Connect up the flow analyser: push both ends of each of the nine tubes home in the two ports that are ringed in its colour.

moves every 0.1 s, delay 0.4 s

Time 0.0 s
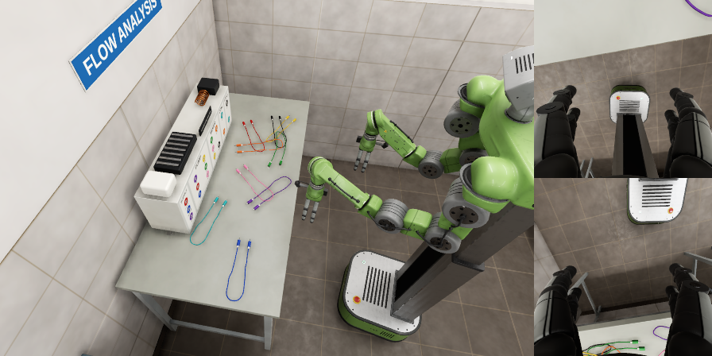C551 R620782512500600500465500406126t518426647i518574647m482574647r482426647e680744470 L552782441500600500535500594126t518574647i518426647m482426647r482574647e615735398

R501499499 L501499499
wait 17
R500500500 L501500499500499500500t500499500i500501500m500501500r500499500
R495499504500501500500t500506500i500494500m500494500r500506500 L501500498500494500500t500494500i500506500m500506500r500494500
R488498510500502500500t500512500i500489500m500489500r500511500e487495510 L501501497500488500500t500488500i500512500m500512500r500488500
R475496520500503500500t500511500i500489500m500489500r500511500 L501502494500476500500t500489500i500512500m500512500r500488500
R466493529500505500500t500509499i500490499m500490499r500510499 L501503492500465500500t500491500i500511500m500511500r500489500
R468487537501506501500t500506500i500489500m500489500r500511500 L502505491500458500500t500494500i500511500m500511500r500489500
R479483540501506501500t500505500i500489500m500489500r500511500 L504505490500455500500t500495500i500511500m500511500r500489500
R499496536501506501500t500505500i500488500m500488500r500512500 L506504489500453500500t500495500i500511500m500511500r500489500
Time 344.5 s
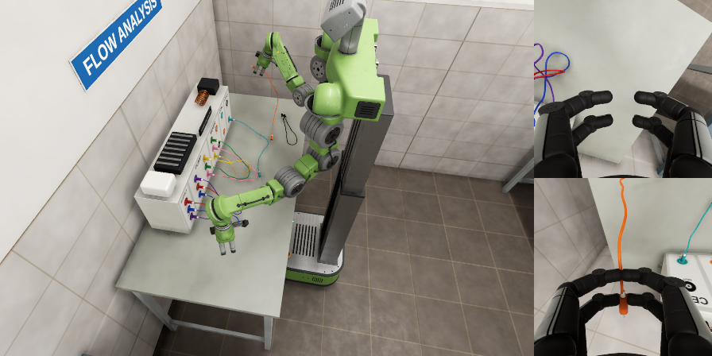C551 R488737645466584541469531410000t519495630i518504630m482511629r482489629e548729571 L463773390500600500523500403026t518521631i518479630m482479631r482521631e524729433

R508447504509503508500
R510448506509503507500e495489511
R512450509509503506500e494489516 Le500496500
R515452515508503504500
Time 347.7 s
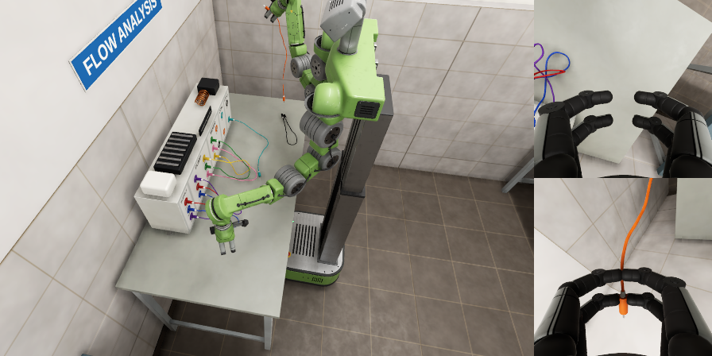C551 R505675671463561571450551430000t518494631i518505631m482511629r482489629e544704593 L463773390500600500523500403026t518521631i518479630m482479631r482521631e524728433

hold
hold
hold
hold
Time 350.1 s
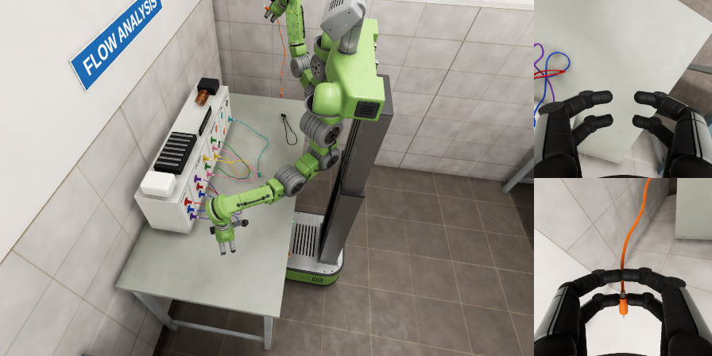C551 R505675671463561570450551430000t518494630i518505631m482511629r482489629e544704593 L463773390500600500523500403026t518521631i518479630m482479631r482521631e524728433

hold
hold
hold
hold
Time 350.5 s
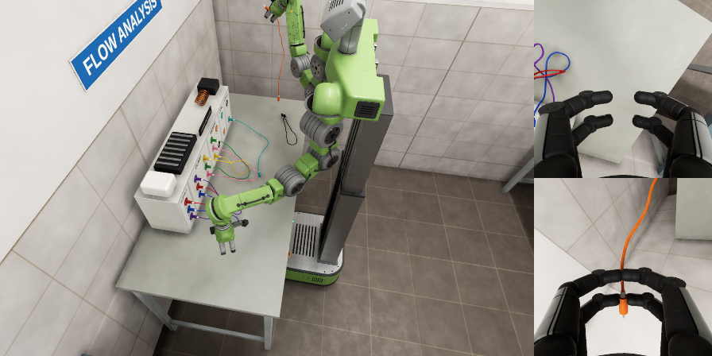C551 R505675671463561570450551430000t518494630i518505631m482511629r482489629e544704593 L463773390500600500523500403026t518521631i518479630m482479631r482521631e524728433

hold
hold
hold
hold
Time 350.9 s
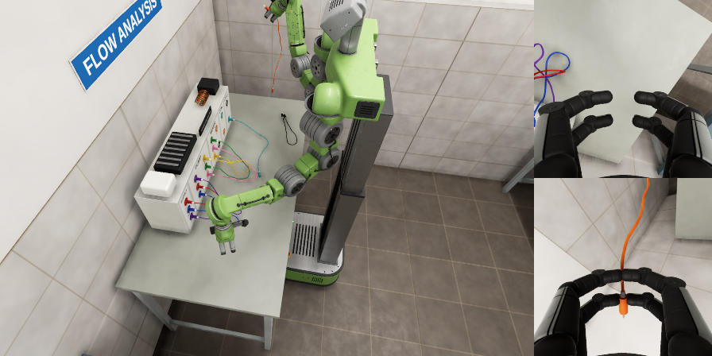C551 R505675671463561570450551430000t518494630i518505631m482511629r482489629e544704593 L463773390500600500523500403026t518521631i518479630m482479631r482521631e524728433

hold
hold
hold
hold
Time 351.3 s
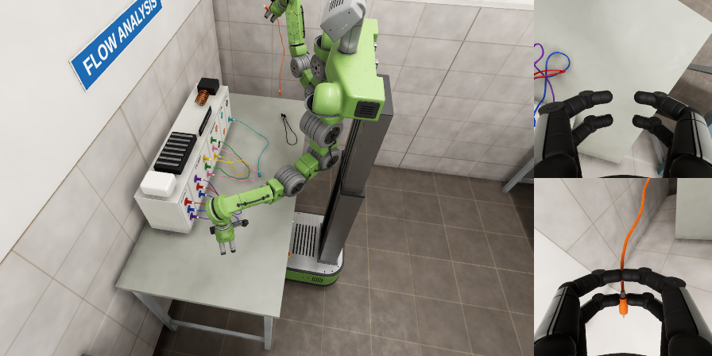C551 R505675671463561570450551430000t518494630i518505631m482511629r482489629e544704593 L463773390500600500523500403026t518521631i518479630m482479631r482521631e524728433

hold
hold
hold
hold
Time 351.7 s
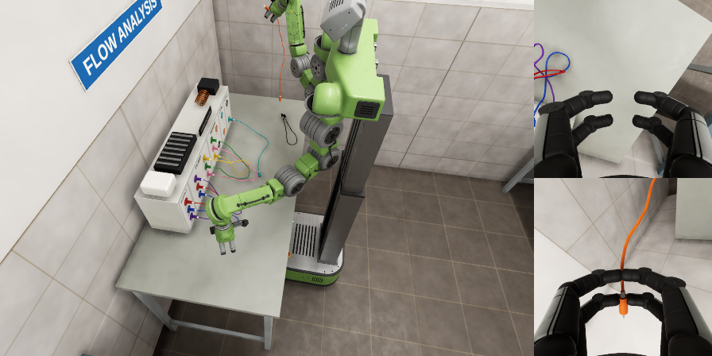C551 R505675671463561570450551430000t518494630i518505631m482511629r482489629e544704593 L463773390500600500523500403026t518521631i518479630m482479631r482521631e524728433

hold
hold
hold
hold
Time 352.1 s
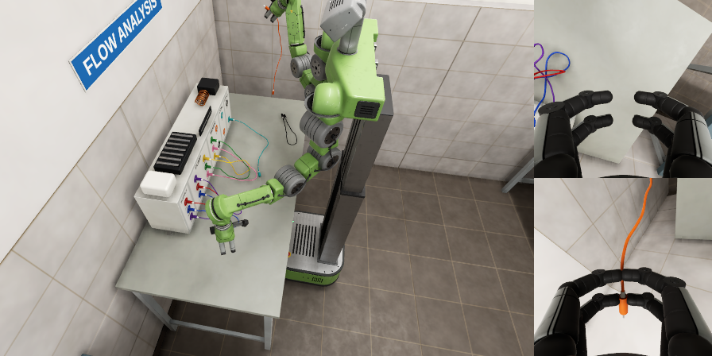C551 R505675671463561570450551430000t518494630i518505631m482511629r482489629e544704593 L463773390500600500523500403026t518521631i518479630m482479631r482521631e524728433

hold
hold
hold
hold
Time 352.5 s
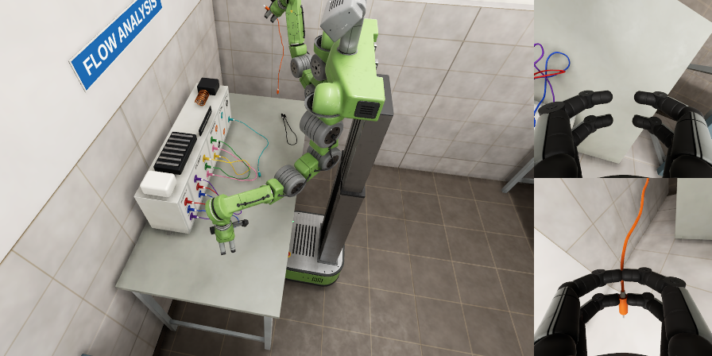C551 R505675671463561570450551430000t518494630i518505631m482511629r482489629e544704593 L463773390500600500523500403026t518521631i518479630m482479631r482521631e524728433

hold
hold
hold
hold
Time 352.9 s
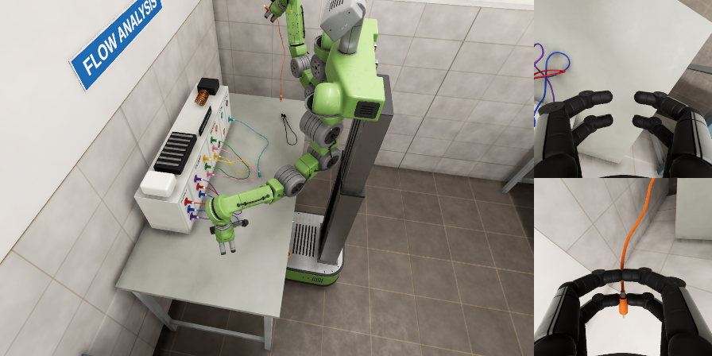C551 R505675671463561570450551430000t518494630i518505631m482511629r482489629e544704593 L463773390500600500523500403026t518521631i518479630m482479631r482521631e524728433

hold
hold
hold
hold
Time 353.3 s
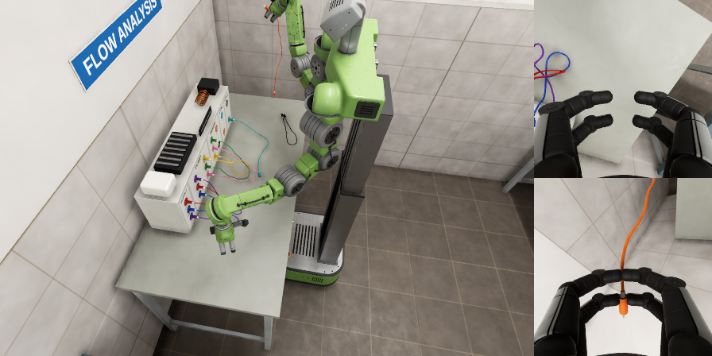C551 R505675671463561570450551430000t518494630i518505631m482511629r482489629e544704593 L463773390500600500523500403026t518521631i518479630m482479631r482521631e524728433

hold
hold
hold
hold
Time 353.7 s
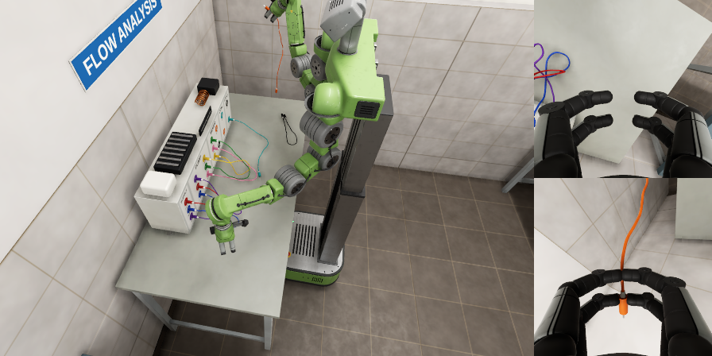C551 R505675671463561570450551430000t518494630i518505631m482511629r482489629e544704593 L463773390500600500523500403026t518521631i518479630m482479631r482521631e524728433

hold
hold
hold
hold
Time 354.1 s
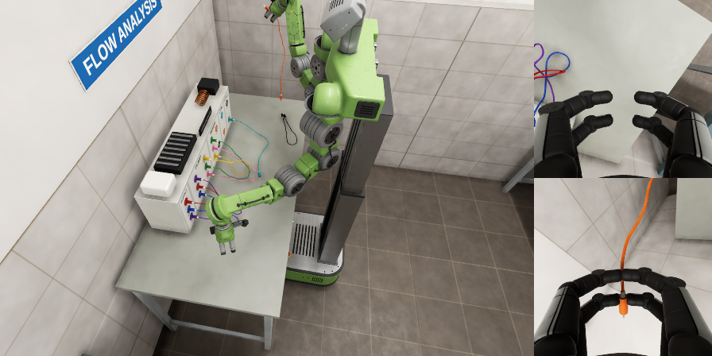C551 R505675671463561570450551430000t518494630i518505631m482511629r482489629e544704593 L463773390500600500523500403026t518521631i518479630m482479631r482521631e524728433

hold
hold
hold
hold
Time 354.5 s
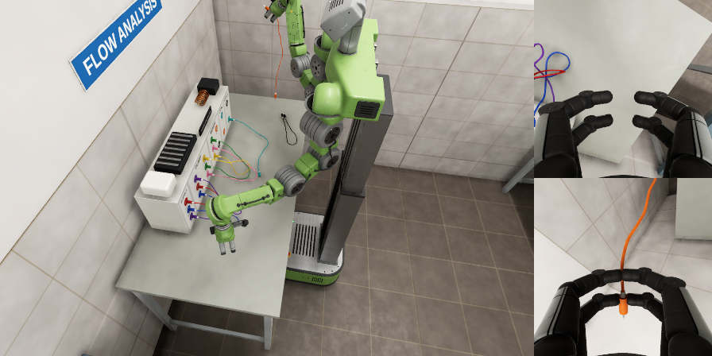C551 R505675671463561570450551430000t518494630i518505631m482511629r482489629e544704593 L463773390500600500523500403026t518521631i518479630m482479631r482521631e524728433

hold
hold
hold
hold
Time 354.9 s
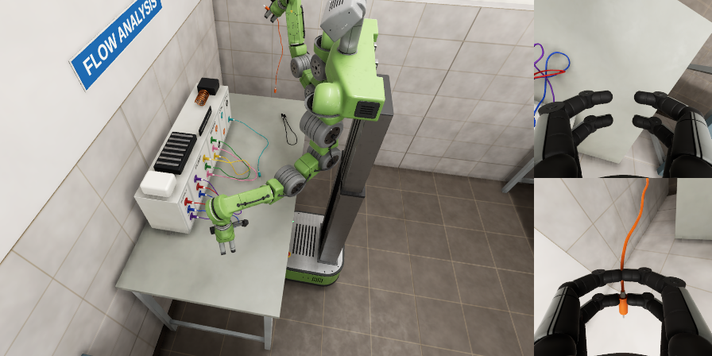C551 R505675671463561571450551430000t518494630i518505631m482511629r482489629e544704593 L463773390500600500523500403026t518521631i518479630m482479631r482521631e524728433

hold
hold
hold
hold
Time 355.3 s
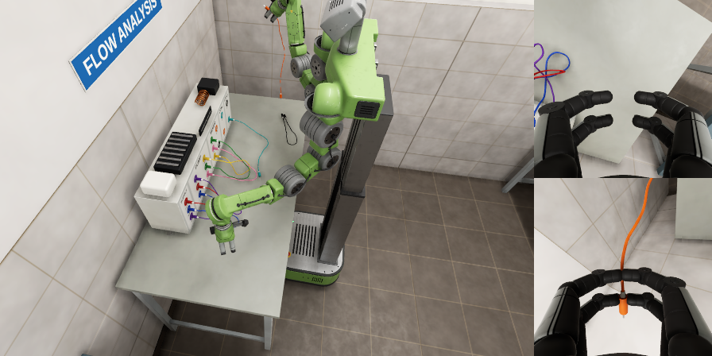C551 R505675671463561570450551430000t518494630i518505631m482511629r482489629e544704593 L463773390500600500523500403026t518521631i518479630m482479631r482521631e524728433

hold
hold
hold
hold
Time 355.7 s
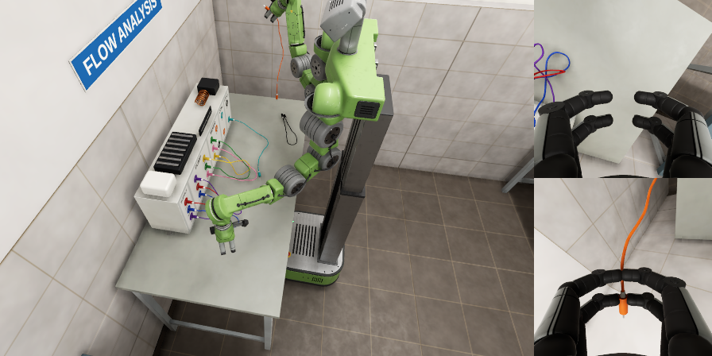C551 R505675671463561570450551430000t518494630i518505631m482511629r482489629e544704593 L463773390500600500523500403026t518521631i518479630m482479631r482521631e524728433

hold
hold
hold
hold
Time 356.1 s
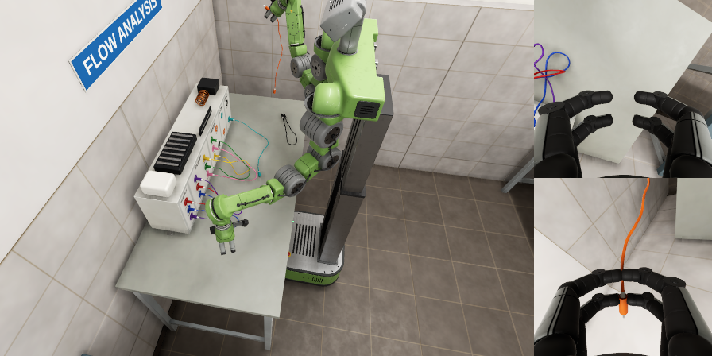C551 R505675671463561570450551430000t518494630i518505631m482511629r482489629e544704593 L463773390500600500523500403026t518521631i518479630m482479631r482521631e524728433

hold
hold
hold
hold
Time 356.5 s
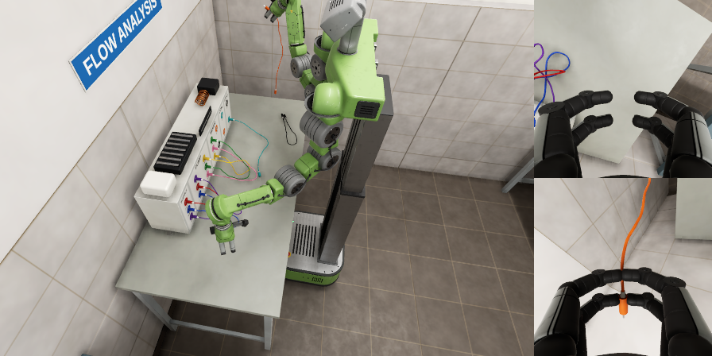C551 R505675671463561570450551430000t518494630i518505631m482511629r482489629e544704593 L463773390500600500523500403026t518521631i518479630m482479631r482521631e524728433

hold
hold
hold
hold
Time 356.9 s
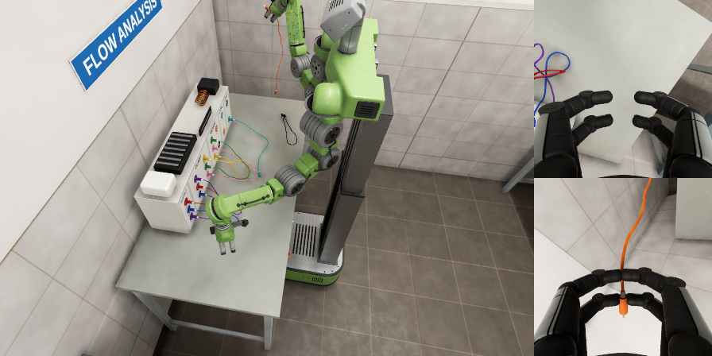C551 R505675671463561570450551430000t518494630i518505631m482511629r482489629e544704593 L463773390500600500523500403026t518521631i518479630m482479631r482521631e524728433

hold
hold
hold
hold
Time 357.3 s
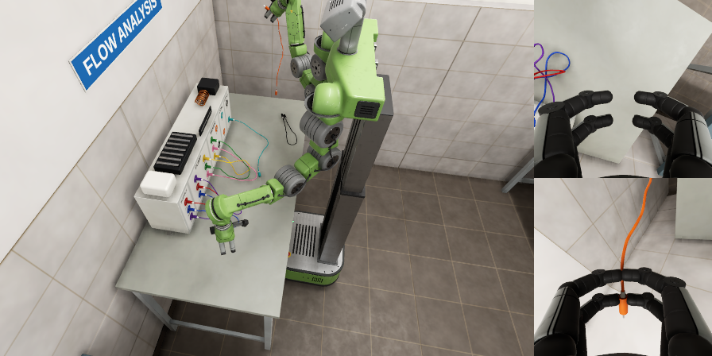C551 R505675671463561570450551430000t518494630i518505631m482511629r482489629e544704593 L463773390500600500523500403026t518521631i518479630m482479631r482521631e524728433

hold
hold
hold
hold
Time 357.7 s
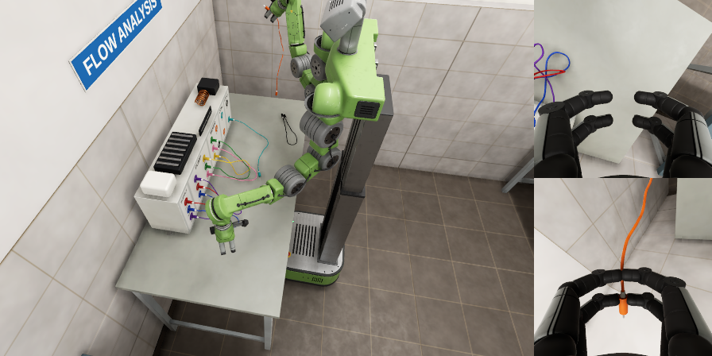C551 R505675671463561570450551430000t518494630i518505631m482511629r482489629e544704593 L463773390500600500523500403026t518521631i518479630m482479631r482521631e524728433

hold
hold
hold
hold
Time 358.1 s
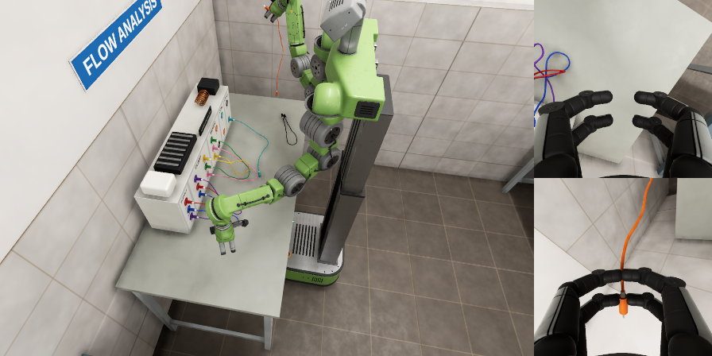C551 R505675671463561570450551430000t518494630i518505631m482511629r482489629e544704593 L463773390500600500523500403026t518521631i518479630m482479631r482521631e524728433

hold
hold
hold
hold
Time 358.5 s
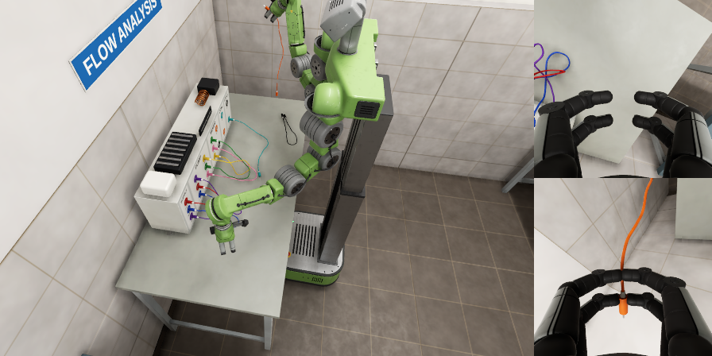C551 R505675671463561570450551430000t518494630i518505631m482511629r482489629e544704593 L463773390500600500523500403026t518521631i518479630m482479631r482521631e524728433

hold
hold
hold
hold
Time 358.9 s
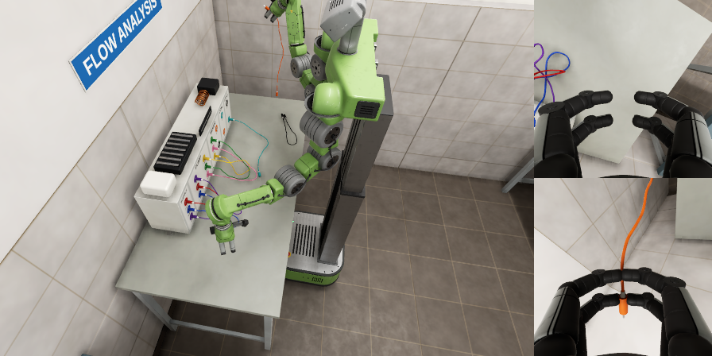C551 R505675671463561570450551430000t518494630i518505631m482511629r482489629e544704593 L463773390500600500523500403026t518521631i518479630m482479631r482521631e524728433

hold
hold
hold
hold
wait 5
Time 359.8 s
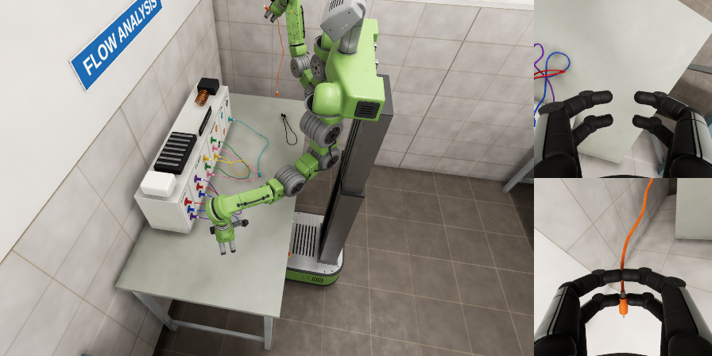C551 R505675671463561570450551430000t518494630i518505631m482511629r482489629e544704593 L463773390500600500523500403026t518521631i518479630m482479631r482521631e524728433

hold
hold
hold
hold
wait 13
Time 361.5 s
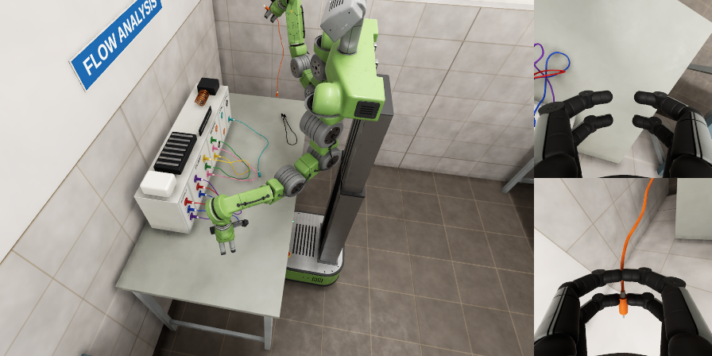C551 R505675671463561571450551430000t518494630i518505631m482511629r482489629e544704593 L463773390500600500523500403026t518521631i518479630m482479631r482521631e524728433

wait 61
R496504501498500499500
R490511503496499498500
R480525505493498498500
R473537503491497498500
R473548495491496498500
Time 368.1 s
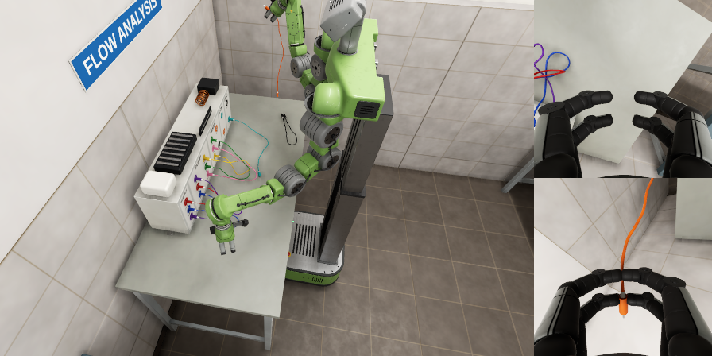C551 R505675671463561570450551430000t518494630i518505631m482511629r482489629e544704593 L463773390500600500523500403026t518521631i518479630m482479631r482521631e524728433

R478553484492496499500
R485555475494496499500
R490553469495496499500
R492553466494496499500
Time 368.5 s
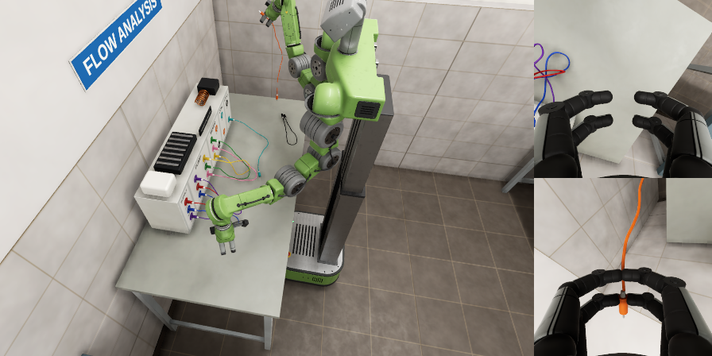C551 R496687672463569562454545423000t518494630i518505631m482511629r482489629e540707593 L463773390500600500523500403026t518521631i518479630m482479631r482521631e524728433

R491554466493496498500
R491554467492496497500
R491554468491497496500
R492553467489497495500
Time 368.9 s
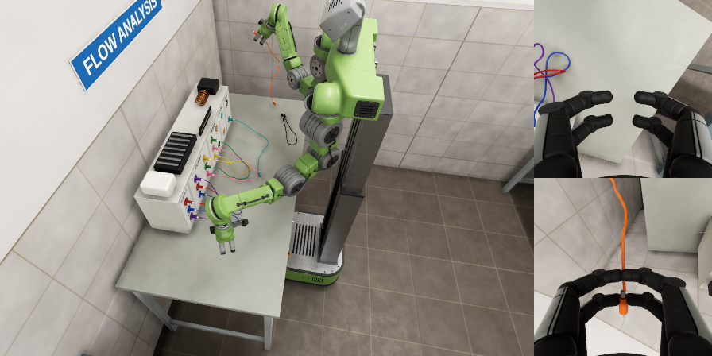C551 R489710661461575554459539417000t518494630i518505631m482511629r482489629e542722583 L463773390500600500523500403026t518521631i518479630m482479631r482521631e524728433

R493552466488496493500
R494551465486496491500
R494550465485497489500e498500491
R493549465482497485500
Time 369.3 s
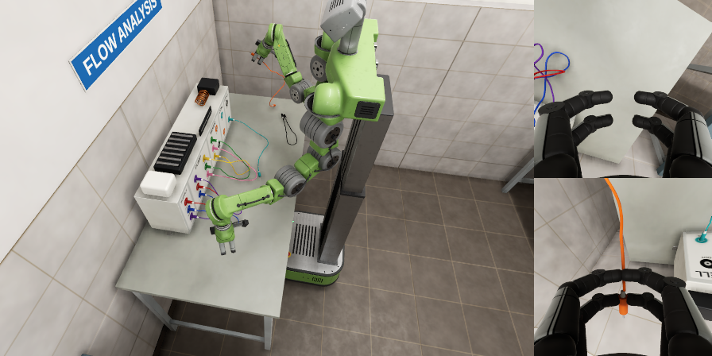C551 R485733647463582543465531412000t518494630i518505631m482511629r482489629e546732573 L463773390500600500523500403026t518521631i518479630m482479631r482521631e524728433

R493547466481497482500
R492545465483498483500
R491546462486498486500i500462458
R489544458492497492500
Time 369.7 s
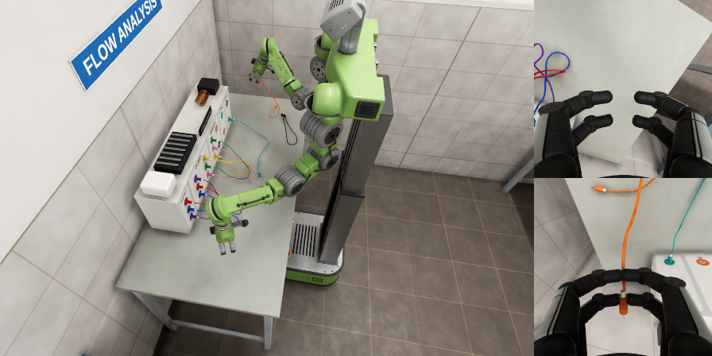C551 R482755632474594524473517405000t518494630i518505631m482511629r482489629e545733569 L463773390500600500523500403026t518521631i518479630m482479631r482521631e524728433

R487541455497497498500
R485537452500497501500
R484534450
R480534450500498501500
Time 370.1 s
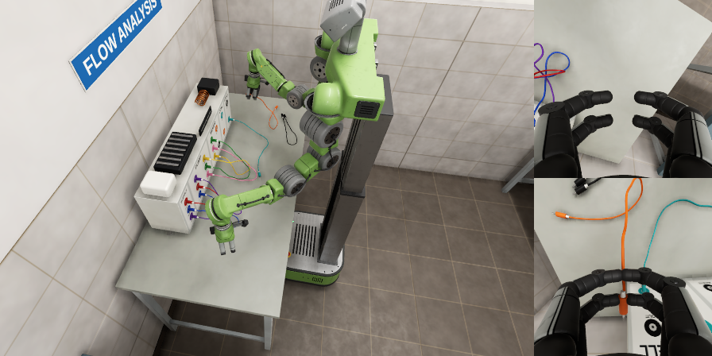C551 R479775616496600502478501402000t518494631i518504631m482511629r482489629e540733568 L463773390500600500523500403026t518521631i518479630m482479631r482521631e524728433

R477536454500497501500
R472536465
R470535477499498502500
R475527489499499502500
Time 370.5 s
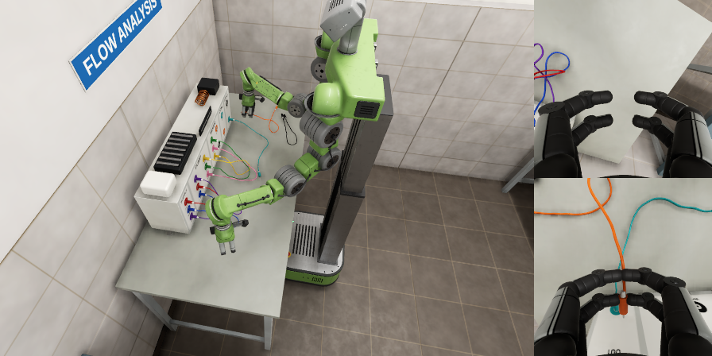C551 R472790596496600501481501402000t518494631i518504631m482511629r482489629e542742559 L463773390500600500523500403026t518521631i518479630m482479631r482521631e524728433

R484517498
R492507502
hold
hold
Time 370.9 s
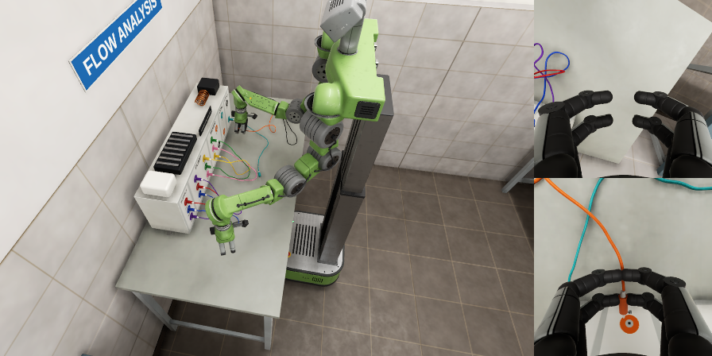C551 R461806582496600501485500401000t518494631i518504631m482511629r482489629e536745558 L463773390500600500523500403026t518521631i518479630m482479631r482521631e524728433

hold
hold
hold
hold
